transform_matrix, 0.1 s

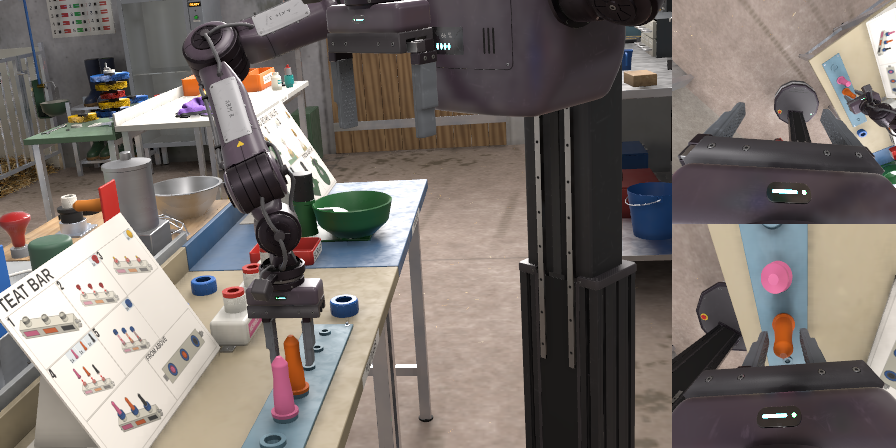R 381 -169 72, 0 0 -100, 64 -77 0, 44. L 467 182 482, 0 0 -100, 0 -100 0, 110. Base. Camera 1075 862 639, -59 -76 -28, -77 63 -9
right matrix: 0.771 0.636 -0.004 0.381 0.636 -0.771 -0.001 -0.169 -0.004 -0.002 -1.000 0.072; gripper: 0.044
left matrix: 1.000 0.001 -0.002 0.467 0.001 -1.000 0.001 0.182 -0.002 -0.001 -1.000 0.482; gripper: 0.110
base: 0.000 0.000 0.000

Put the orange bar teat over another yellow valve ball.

right matrix: 0.771 0.636 0.003 0.380 0.636 -0.771 -0.002 -0.170 0.001 0.004 -1.000 0.073; gripper: 0.016
left matrix: 1.000 0.000 -0.003 0.467 0.000 -1.000 0.001 0.182 -0.003 -0.001 -1.000 0.482
